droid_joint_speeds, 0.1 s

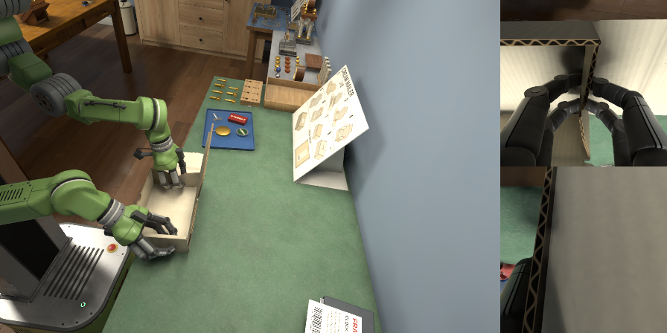R joints -15 -33 50 85 7 -66 -57, 549 -118 849, 73 2 -69, -3 100 -1, 6, tips 18 -13 145, 18 9 143, -18 10 144, -18 -11 144. L joints -15 -22 72 55 35 -115 -34, 507 95 844, 20 0 -98, -6 100 -1, 0, tips 18 5 145, 18 -7 145, -18 -6 144, -18 6 144. Torso joints 697. Base. Camera 716 -446 1495, 1 71 -70, 99 10 12

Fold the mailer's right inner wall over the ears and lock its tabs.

[-0.01, -0.03, 0.05, 0.05, 0.02, -0.07, 0.02, 1.00, -0.004, -0.014, 0.010, 0.000, 0.000, 0.000, 0.000, 0.009, -0.002, 0.000, -0.012, 0.006, 0.00, -0.01, 0.00, 0.01, 0.00, 0.00, 0.00, 1.00, 0.000, 0.000, 0.000, 0.000, 0.000, 0.000, 0.000, 0.000, 0.000, 0.000, 0.000, 0.000, 0.001, 0.000, 0.000, 0.00]
